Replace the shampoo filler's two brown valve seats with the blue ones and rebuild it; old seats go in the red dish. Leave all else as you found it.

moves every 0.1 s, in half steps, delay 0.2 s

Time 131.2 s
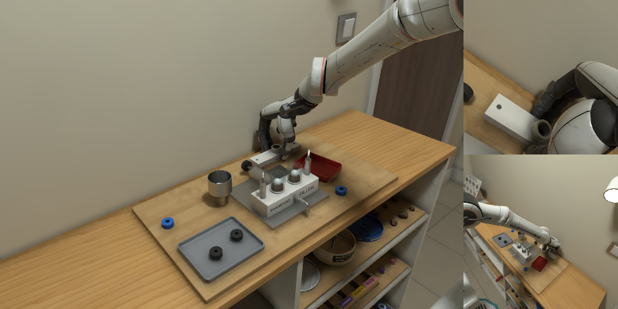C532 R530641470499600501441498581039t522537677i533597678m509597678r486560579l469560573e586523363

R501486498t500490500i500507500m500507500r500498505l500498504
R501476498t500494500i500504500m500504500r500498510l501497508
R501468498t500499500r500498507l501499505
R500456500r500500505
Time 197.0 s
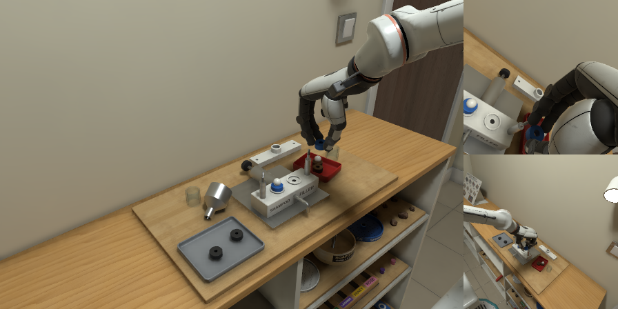C532 R542609422508599510434497575019t521545676i534584677m508585677r486561580l469559572e609509307

R463562494499458497500
R479560496499464497500
R492544498501476498500
R496530498500484500500
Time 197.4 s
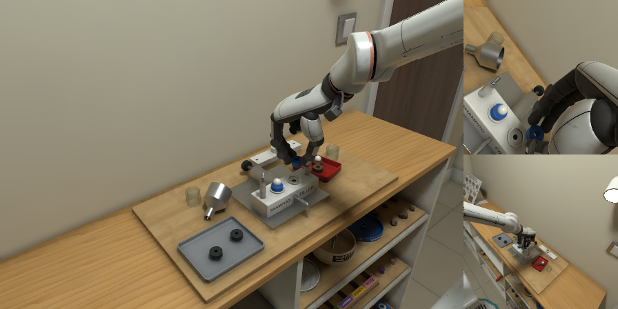C532 R535620422509599513416501554019t521545676i534584677m508585677r486561580l469559572e603509319

R499514497
hold
Rt501509498i499496499m500496499
R503500499t500507499i499497499m501497499
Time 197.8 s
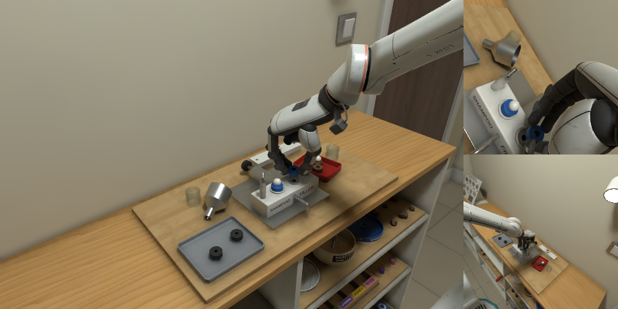C532 R534624422509599513412501548019t521545676i534584677m508585677r486561580l469559572e602509322

hold
hold
R502506496497500501500
R505512496496500503500
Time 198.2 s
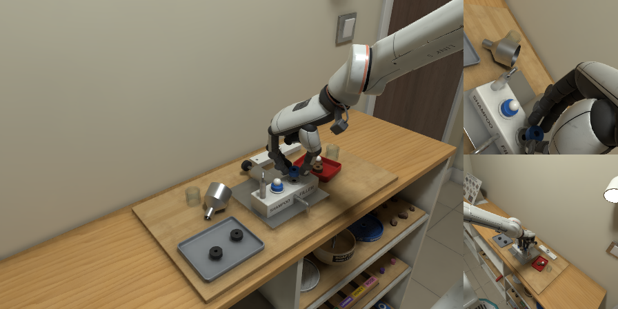C532 R534624422509599513412501548020t520544677i533585678m509586678r486561580l469559572e602509322

R504514497
R501510498500500500500
R501506498
R501504498
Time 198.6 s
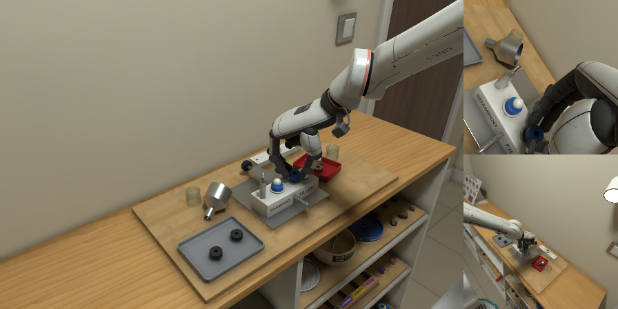C532 R535627421508599512412501548020t520544677i533585678m509586678r486561580l469559572e601509323

R499502497
R498500495
R498498495
R500498496
